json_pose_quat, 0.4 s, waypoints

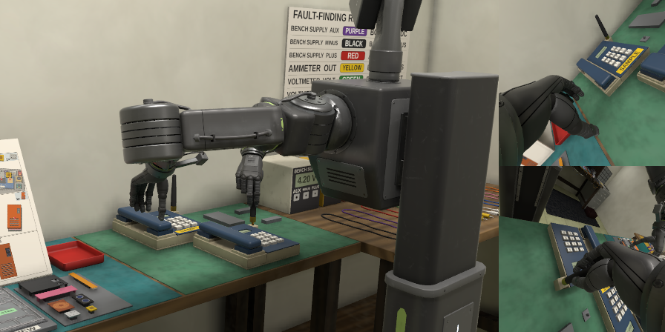R 428 -23 91, -1 1 -100, -64 77 1, 5, tips 12 29 105, 20 46 105, 5 47 105, -9 35 47, -18 35 43. L 425 289 117, 0 0 -100, -99 17 0, 60, tips 12 -3 105, 17 -75 105, 4 -76 106, -11 -76 102, -22 -76 91. Base. Camera -717 1120 526, 70 -68 -21, -69 -72 5
{"right": {"position": [0.428, -0.023, 0.091], "rotation": [0.004, 0.340, -0.940, -0.005], "gripper": 0.005, "thumb": [0.012, 0.029, 0.105], "index": [0.020, 0.046, 0.105], "middle": [0.005, 0.047, 0.105], "ring": [-0.009, 0.035, 0.047], "little": [-0.018, 0.035, 0.043]}, "left": {"position": [0.425, 0.289, 0.117], "rotation": [0.001, -0.644, 0.765, 0.001], "gripper": 0.060, "thumb": [0.012, -0.003, 0.105], "index": [0.017, -0.075, 0.105], "middle": [0.004, -0.076, 0.106], "ring": [-0.011, -0.076, 0.102], "little": [-0.022, -0.076, 0.091]}, "base": [0.000, 0.000, 0.000]}

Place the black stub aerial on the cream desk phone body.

{"right": {"position": [0.427, -0.023, 0.084], "gripper": 0.000, "thumb": [0.013, 0.037, 0.102], "index": [0.019, 0.042, 0.104], "middle": [0.005, 0.044, 0.104], "ring": [-0.009, 0.036, 0.047], "little": [-0.018, 0.035, 0.044]}, "left": {"gripper": 0.061, "thumb": [0.013, -0.003, 0.105], "little": [-0.023, -0.077, 0.091]}}
